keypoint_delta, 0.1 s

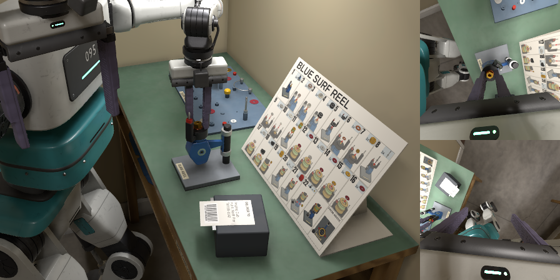R -199 352 560, 0 100 0, -78 0 -63, 128. L -22 604 954, 0 100 0, 98 1 20, 26. Base. Camera 757, 1 56 83, 100 -1 0

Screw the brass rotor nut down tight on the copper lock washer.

R500500500 L500501501504500525498500483 B500500500
